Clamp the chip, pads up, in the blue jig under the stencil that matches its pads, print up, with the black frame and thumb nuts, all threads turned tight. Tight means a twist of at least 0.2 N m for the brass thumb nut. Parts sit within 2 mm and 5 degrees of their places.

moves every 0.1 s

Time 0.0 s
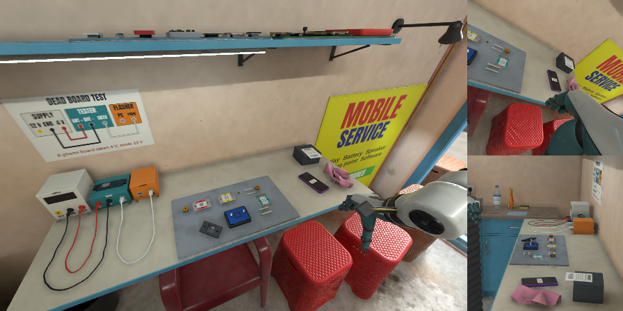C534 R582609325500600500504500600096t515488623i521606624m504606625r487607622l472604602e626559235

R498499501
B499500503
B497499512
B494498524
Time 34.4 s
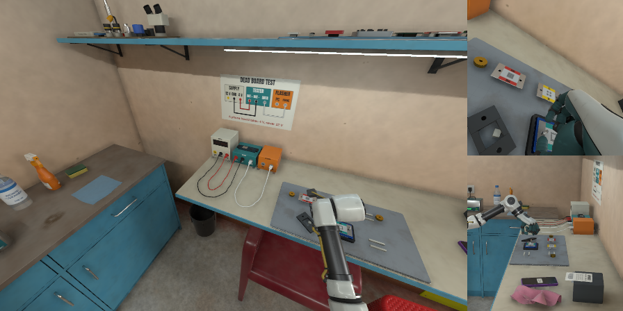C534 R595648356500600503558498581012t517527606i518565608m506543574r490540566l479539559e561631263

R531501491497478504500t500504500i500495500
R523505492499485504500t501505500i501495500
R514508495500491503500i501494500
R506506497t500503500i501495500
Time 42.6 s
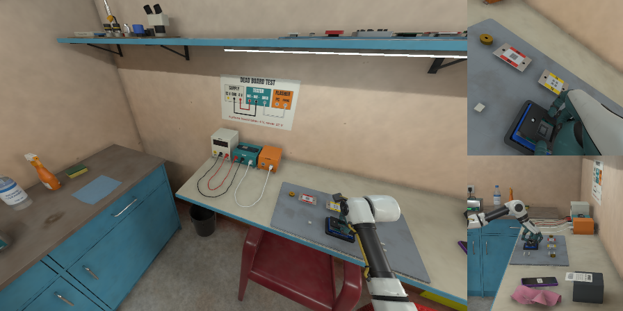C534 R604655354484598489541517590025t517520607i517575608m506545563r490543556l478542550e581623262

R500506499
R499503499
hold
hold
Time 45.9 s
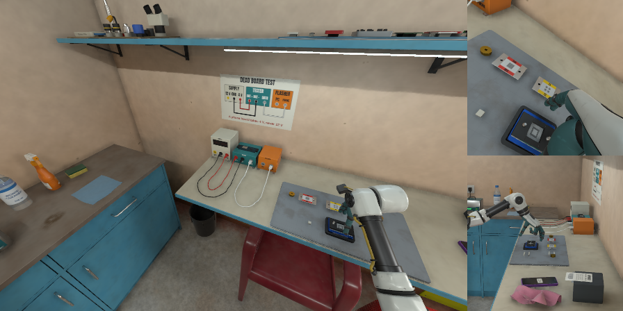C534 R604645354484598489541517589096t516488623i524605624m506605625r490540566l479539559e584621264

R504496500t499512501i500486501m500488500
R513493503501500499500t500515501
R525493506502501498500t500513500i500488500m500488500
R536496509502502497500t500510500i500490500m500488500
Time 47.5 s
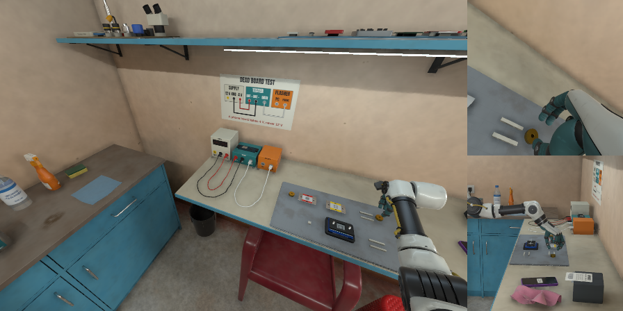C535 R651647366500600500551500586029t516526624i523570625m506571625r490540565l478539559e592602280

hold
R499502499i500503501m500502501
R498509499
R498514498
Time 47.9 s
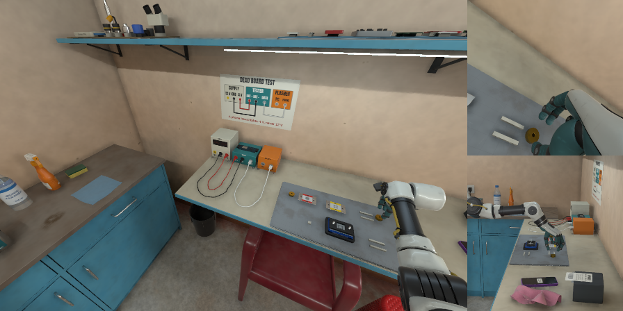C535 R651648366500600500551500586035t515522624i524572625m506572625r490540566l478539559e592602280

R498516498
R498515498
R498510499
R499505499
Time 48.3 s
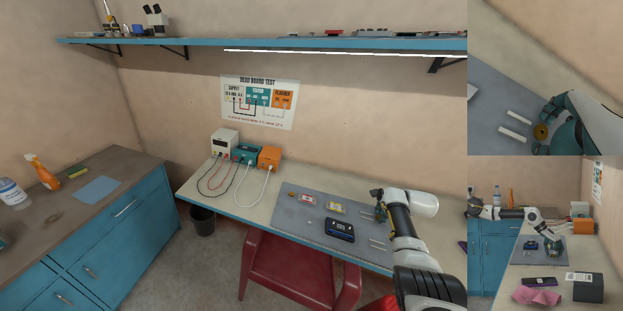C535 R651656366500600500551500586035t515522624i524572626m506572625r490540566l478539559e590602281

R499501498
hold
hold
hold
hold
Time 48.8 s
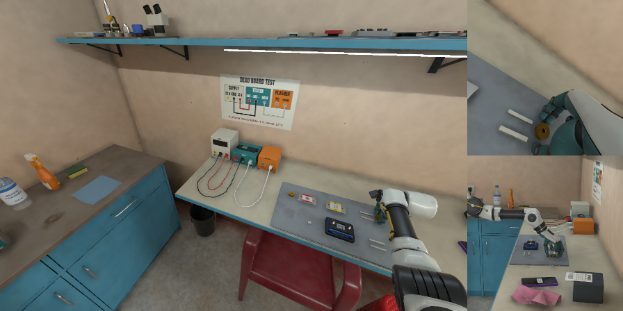C535 R651657366500600500551500586035t515522624i524572626m506572625r490540566l478539559e590602281

Rt500506500i500494500m500495500
hold
Ri500494500m500495500
Rt500504500i500494500m500495500
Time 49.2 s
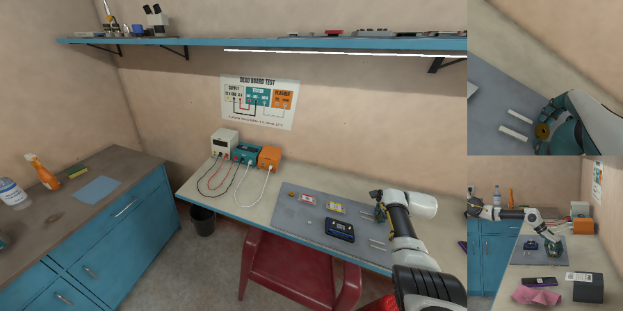C535 R651657366500600500551500586024t515527624i524567626m506567625r490540566l478539559e590602281

Rt500504500m500495500
Rt500501500i500498500m500499500
Rt501506498i499496498m500498498r500500499
Rt501511497i499494498m500495498r500500497l501500497
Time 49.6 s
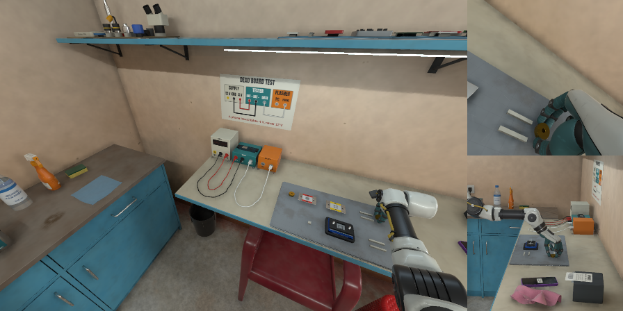C535 R651657366500600500551500586021t515528624i524564626m506565625r490540566l478539559e590602281

Rt501514496i499493498m500494498
Rt500508498i500496499m500496499r500500497
Rt500509498i499495499r500500497l501501498
Rl501501498
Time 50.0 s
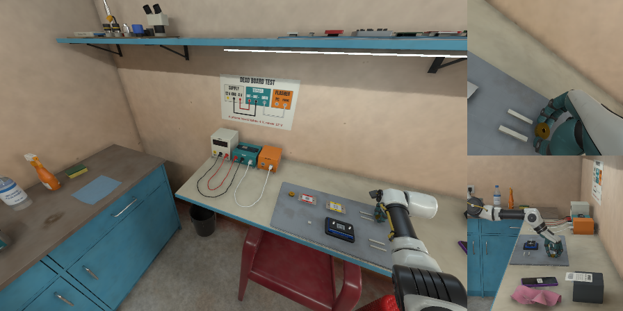C535 R651657366500600500551500586019t515530624i524563625m506564625r490540562l479540556e590602281

Rm500495498r500500497l500500498
R498496499t501510497r500500497l500500498
R498486499l500500498
R497476498500498500500i500494498r500501497l500501498
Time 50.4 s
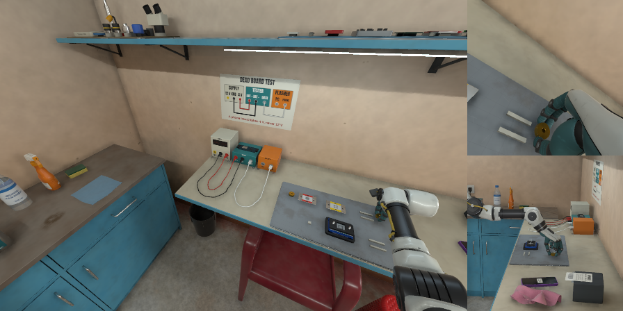C535 R651654366500600500551500586019t515530624i523564626m506564625r490540559l479540553e590603280

R491469495501488500500l500501498
R483469492500477500500t501511497i499494498
R477476490500468500500t501512497m500495498r500501499l500501499
R473486489500464500500t501513496i499494498m500494498
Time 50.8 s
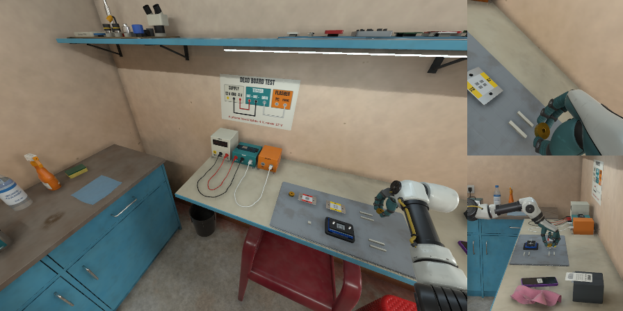C534 R644644363501600500518500598019t515530624i524563625m506564625r490541557l478541551e596604273

R472493489500461500500r499502499
R472496490500460501500i499493498
R473497490500460501500
R473498490500460501500
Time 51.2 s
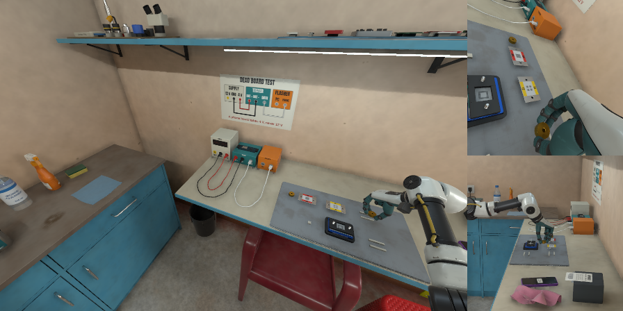C535 R632643359501600500461500592018t515530624i524563625m506564625r490543556l478542551e600601271

R474498490500460501500
R473498490500460501500
R472498490500461501500
R471498489500461500500
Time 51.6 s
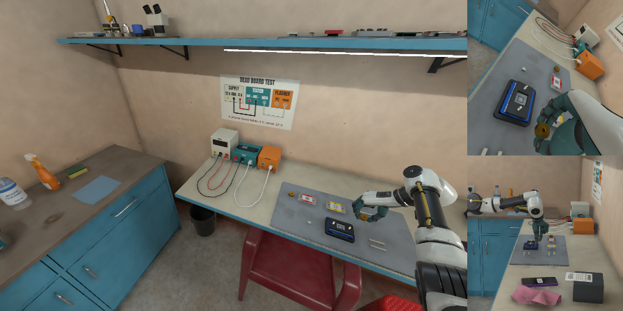C535 R623643356500600500421500562018t515530624i524563625m506564625r490543556l478542551e597596280

R469499488500463500500
R470500488500467500500
R475504490499474501500
R483506492499483500500
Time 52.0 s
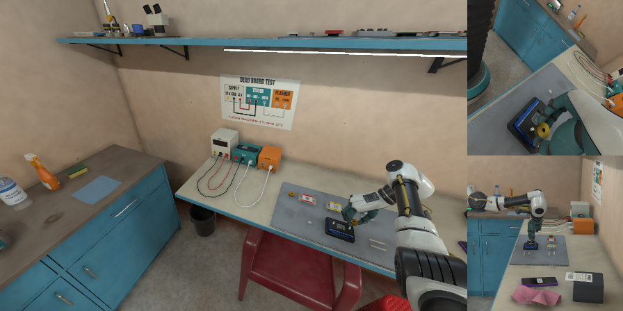C535 R612645352500600500401500516018t515530624i524563625m506564625r490543556l478542551e591595286

R490504495500492500500
hold
hold
hold
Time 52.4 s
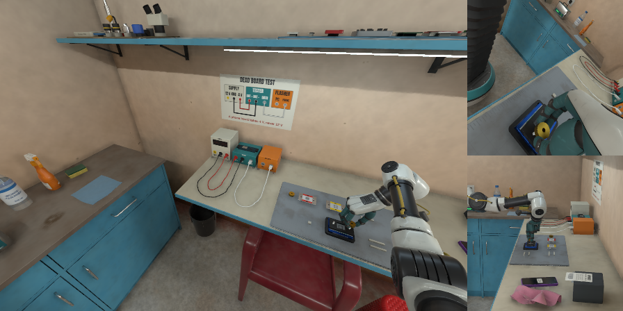C535 R610646351500600501401500512018t515530624i524563625m506564625r490543556l478542551e590596287

hold
hold
R497497498
hold
hold
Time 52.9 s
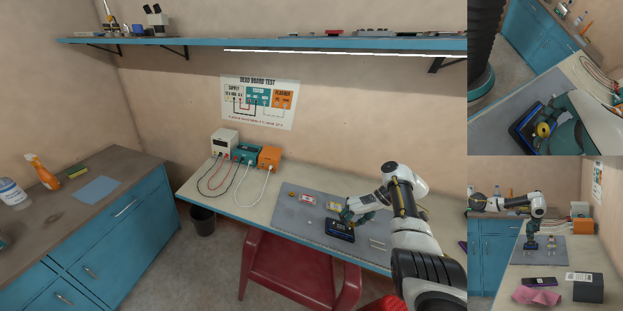C535 R610646351500600500401500512018t515530624i524563625m506564625r490543556l478542551e590596286

hold
R500500498
R502502497500499500500
R501502497
R499500498500500500500
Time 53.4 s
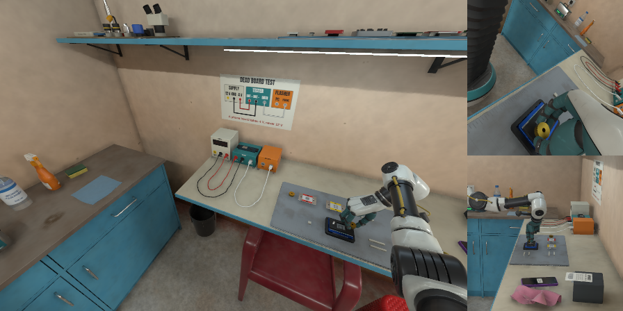C535 R611647351500600500401500511018t515530624i524563625m506564625r490543556l478542551e590595287

R498499498
R498499498
hold
R499499499
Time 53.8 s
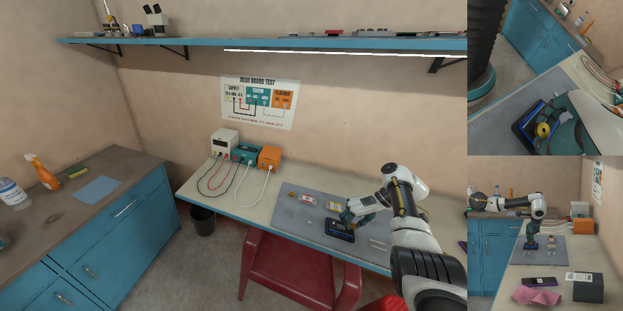C535 R611648351500600500401500511018t515530624i524563625m506564625r490543556l478542551e590595287

hold
R498499499
R498499498
hold
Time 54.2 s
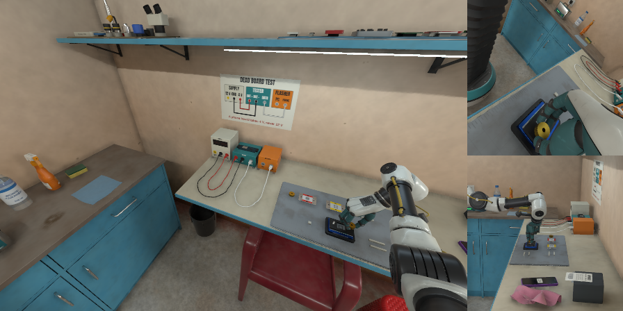C535 R611648351500600500401500511018t515530624i524563625m506564625r490543556l478542551e590595287

R499499498
hold
hold
R499498498
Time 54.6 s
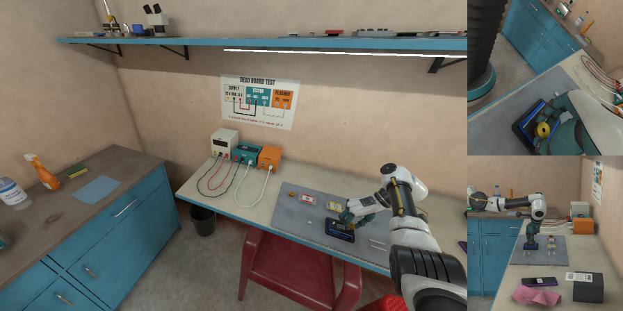C535 R611649351500600500401500511018t515530624i524563625m506564625r490543556l478542551e590595287

hold
hold
hold
R499499498
R499501498
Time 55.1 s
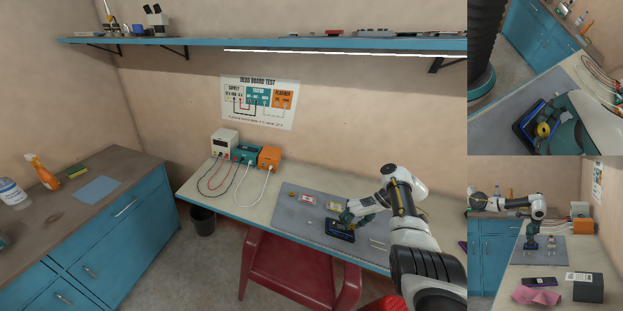C535 R611649351500600500401500511018t515530624i524563625m506564625r490543556l478542551e590595287

R499501498t501512497m499493497
R499500499500502500500
R499500499500510500500
R500500498500519499500
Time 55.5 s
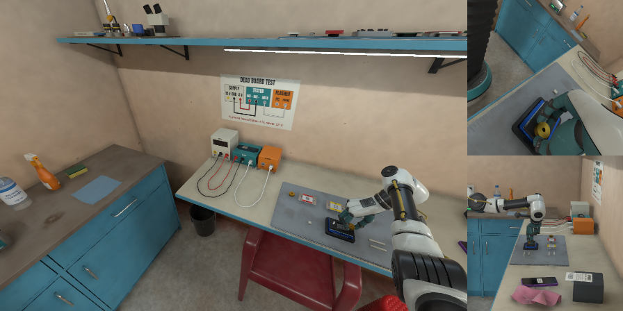C535 R611650351500600500402500521018t516530624i524564625m506564625r490543556l478542551e591597286

R500499498500529499500
R500499498500537500500
R500499498501540501500
R499499498501543500500
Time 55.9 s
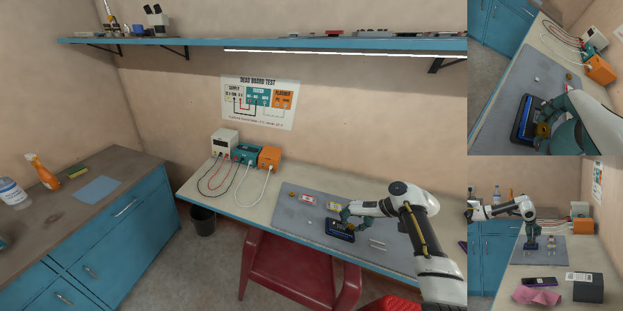C534 R611650351500600500421500562018t516531624i524564625m506564625r490543556l478542551e598608267

R499499498500545500500
R499499498500546500500
R499500499500547500500
R499500499501546500500t499511497
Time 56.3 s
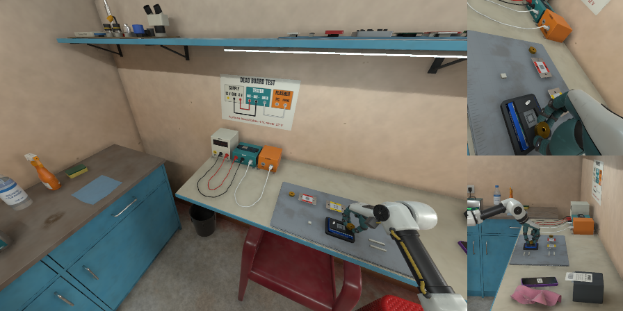C534 R611650351500600499477501597018t516531624i524564625m506564625r490543556l478542551e599615252

R499499499501548500500
R500499499500551500500
R500500499499554499500
R500500499499555499500
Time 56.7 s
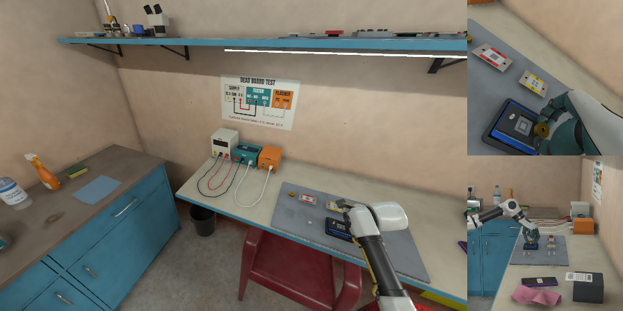C534 R611650351499600500556500583018t516530624i524564625m506563624r490543556l478542551e585625254

R500499499499558499500
R500499499499560499500
R500500499499560499500
R500499498499560499500m501496499
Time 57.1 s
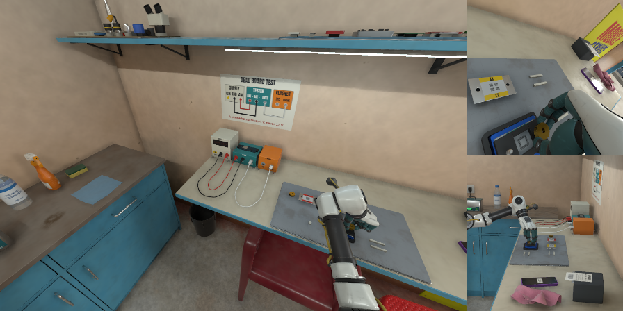C535 R611650351499600501600501510018t515529624i524562625m506562624r490543556l478542551e566625271

R499499498499559500500
R499499498499557500500
R500499498499551500500
R499499498499542499500
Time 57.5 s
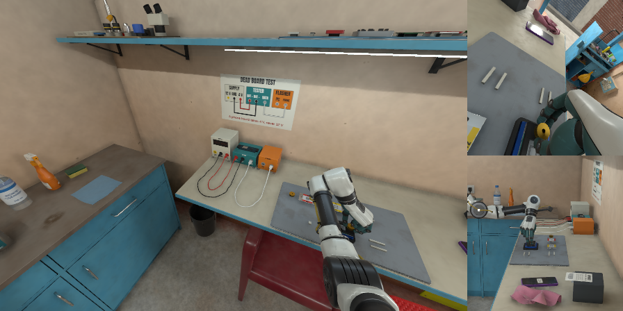C535 R611650351500600500577500436018t514529624i524562625m507563625r490543556l478542551e562611290

R499499498499534500500
R499499498500531500500t502514496
R500499498501526500500
R499499498500515500500
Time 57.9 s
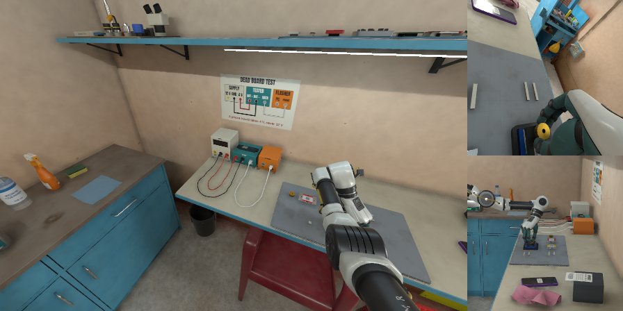C535 R611650351501600500545500410018t514529624i524562625m507563625r490543556l478542551e563596301

R499499498500505501500
hold
hold
R499499499501496500500t502509498i499497499m500497499
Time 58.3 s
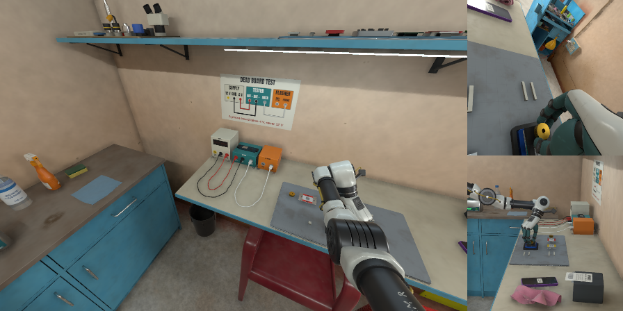C535 R611650351500600500543500410018t514529624i524562625m507563625r490543556l478542551e564593302

R498499500501492500500t500502500i500499500m500499500
R498499500501482500500t500498500i500501500m500501500
R498499500500472500500t499496500i500503500m500504500
R498499499500466500500
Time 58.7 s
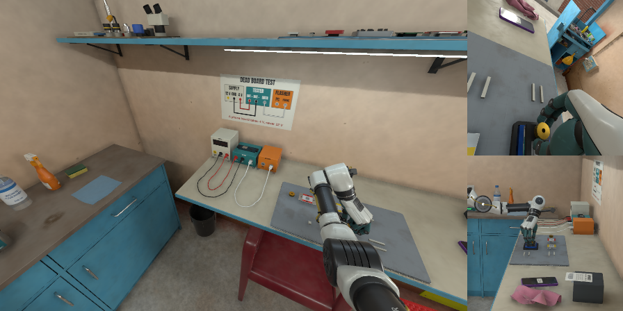C535 R611650351500600500568500427024t514526624i524565625m507566625r490543556l478542551e562603297

R498499500500460500500i500502500
R498499499500453500500i500502500r500499501l500499501
R498498498501448500500i500502500r500498502
R499498497501446500500r500499503
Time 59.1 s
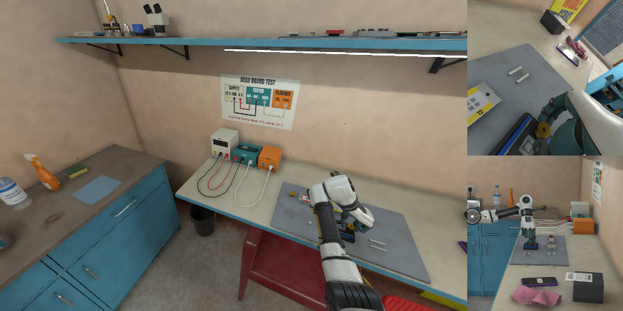C535 R610650351499600500599501489027t514525624i524567625m507567625r490541557l478541552e562620281

R499498498500445500500t501500500r500500503l500500502
R499498499500444500500m500501500r500500502
R499498499501444500500r500500502l501498503
R500499498501444500500r500500502l501498503
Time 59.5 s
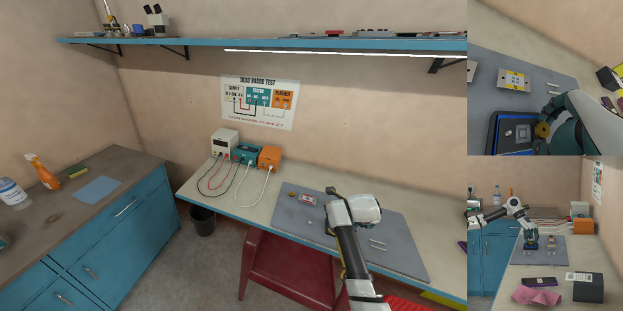C534 R610650351500600500582500557028t515525624i524568625m507568625r490541560l478540554e572628263

R500498498501445500500r500500502l501499503
R499498499500446501500r500500502l501499503
R499498499500448501500r500500502l500500502
R500498500501452501500r500500502l500500502
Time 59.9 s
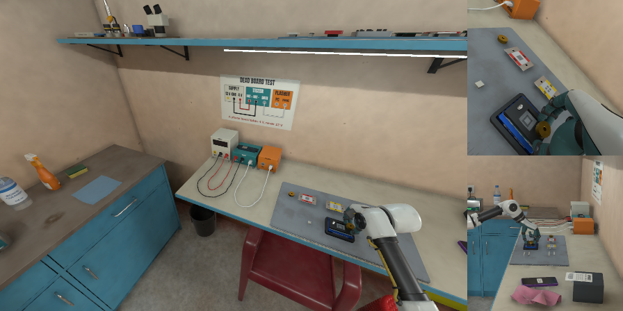C534 R610650350501600499508500600028t515525624i524568625m507569625r490541563l478539558e591621251

R500498500501453501500r500500502
R501497500500453501500l501500501
R501497500500454501500r500499501
R501498500500453501500r500499501
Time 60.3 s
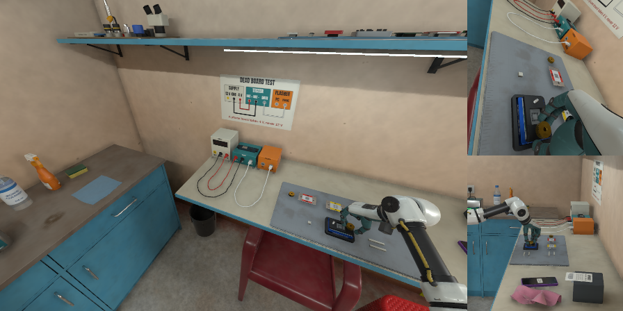C534 R610650350501600500442501582028t515525624i524568625m507569625r490541565l479539559e599612256

R501498500499453501500l500500501
R499497500499456501500r500500501
R498497500500464501500
R499497500500470500500
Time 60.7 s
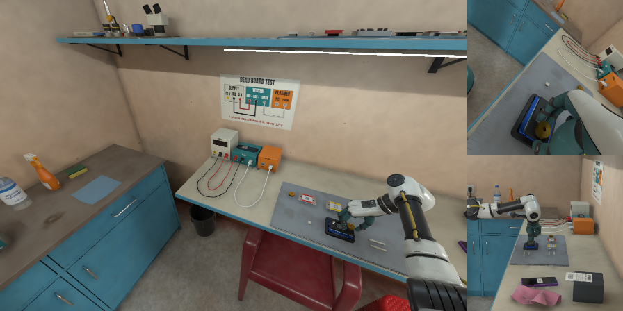C535 R611650351500600500407500535028t515525624i524568625m507569625r490540566l479539560e594604275

R499497499500471500500
R498497498500478500500
hold
R499498498500498499500
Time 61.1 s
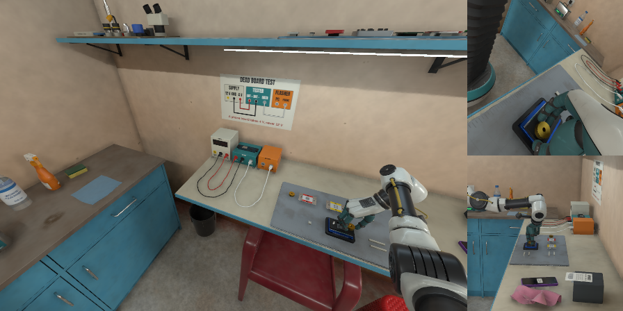C535 R611650351499600500401499511028t515525624i524568625m507569625r490540566l479539560e590595288

hold
R498497498t500501500i500499500m500499500
Rt500505500i500495500m500495500
hold
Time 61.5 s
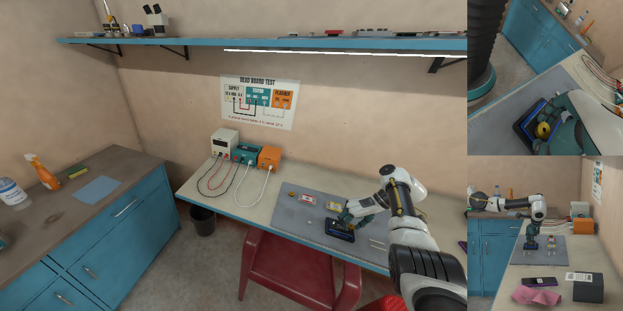C535 R611650351500600500401500511023t515527624i524566625m507566625r490540566l479539560e589595288

R498497498500501499500t500504500i500496500m500495500
R499497498500502499500t500501500i499499500m499499500
R500498498500509500500t501507498i499497499m499497499r500500499l500501499
R500498498500521500500t501512496i499494498m499495497r500500497l501500497
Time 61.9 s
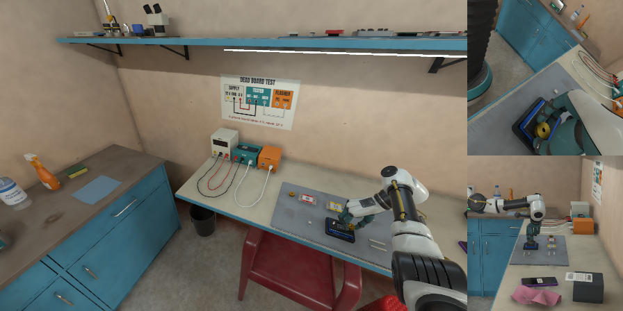C535 R611650351500600500401500517021t515529624i524565626m506565626r490540566l479539560e591597285

R499498498500529500500t501513496i499493498m500493497
R499498498501532500500t501512497i499491498m500493497r500500497l501501497
R499498498501538500500r500500497l501500497
R498498498500544500500t502511497l501500498
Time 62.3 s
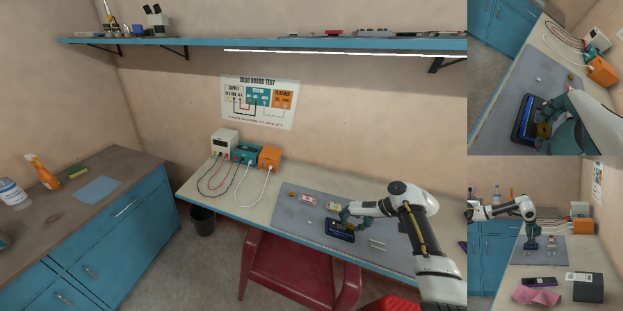C535 R611650351501600500420501560018t514531624i525564626m506565625r490540562l479540556e597608268

R498498498500547500500t503511497r500500497l500500498
R498498499501547500500
R498498499501547500500m500492498r500501497l500500498
R498498499501548500500
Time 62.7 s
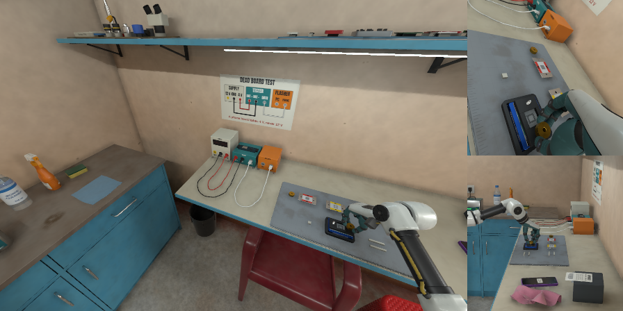C534 R610650351500600499485501599018t514531624i525563626m506565625r490541559l479539553e598615252

R498498499501549500500r500501498l500501498
R498498499500551499500
R499498499500553499500
R499498500500555499500t503510497i498493497m500494497r500501499l500501499
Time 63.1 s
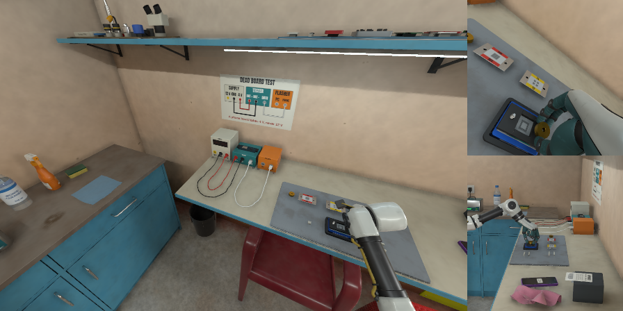C534 R610650351499600501556500583018t515531624i525563626m506564625r490541557l478541552e584625253

R499498500499557499500
R499498500499557499500i498494498l500501499
R499498500499557499500t502512497i498493498r499501499
R499498500499557499500t502513496
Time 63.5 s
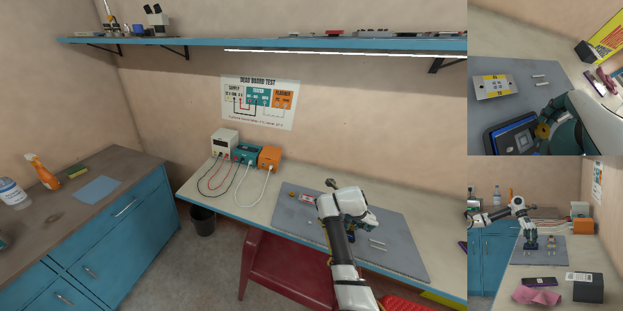C535 R611650351499600500599501515018t515530624i524563625m506564625r490543556l478542551e566626270

R499497500499557499500
R499497500499555499500
R499497500500552499500
R499497499500545499500
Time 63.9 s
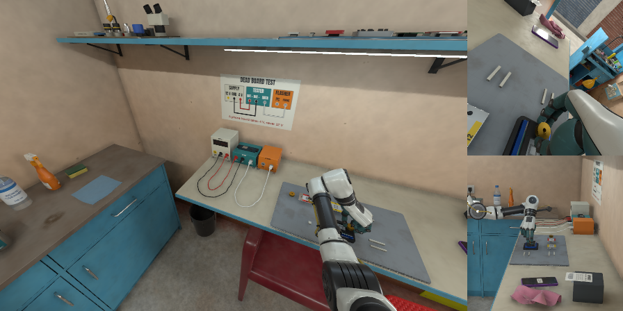C535 R611650351500600501585500448018t514530624i524563625m506564625r490543556l478542551e561613289

R499497499499537500500
R499497499500531500500
R499497499500528500500
R499497499500520500500
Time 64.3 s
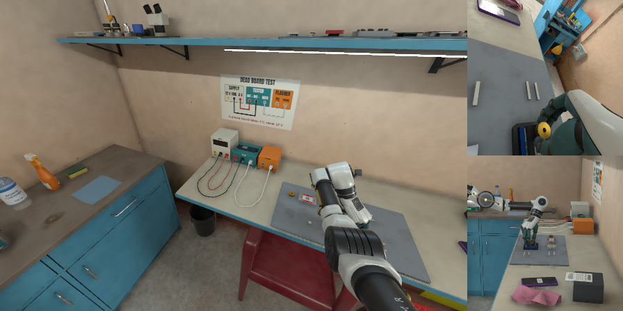C535 R611650351500600500547500412018t514530624i524563625m506564625r490543556l478542551e563597300

R499497499500509500500
hold
hold
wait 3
R499496498
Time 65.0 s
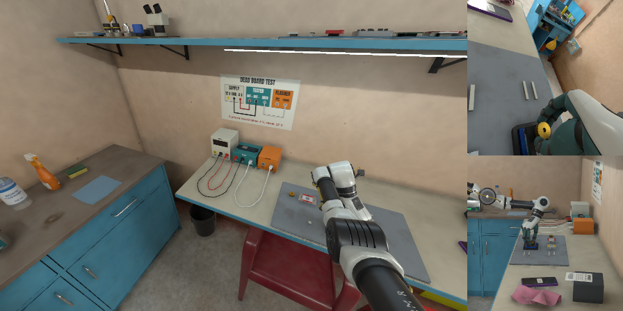C535 R611650351500600500543500410018t514530624i524563625m506564625r490543556l478542551e563592303

hold
hold
R499497499500497500500t503511497
R499497499500493500500t501505499i500497499m500497499
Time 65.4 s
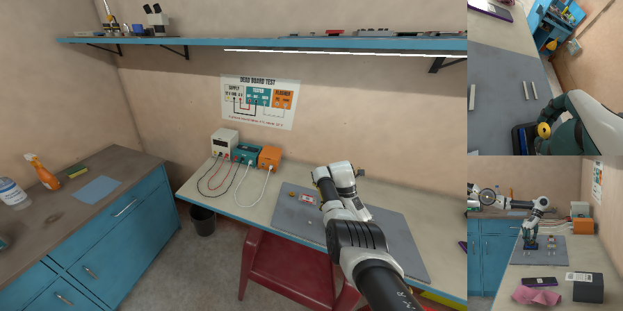C535 R611650351500600500545500411018t514530624i524563625m506564625r490543556l478542551e563593302

R499497498500482500500t500499500i500501500m500501500
R498497498500472500500t500498500i500503500m500503500
R498498498500467500500t500497500m500503500
R498498498500460500500i500502500
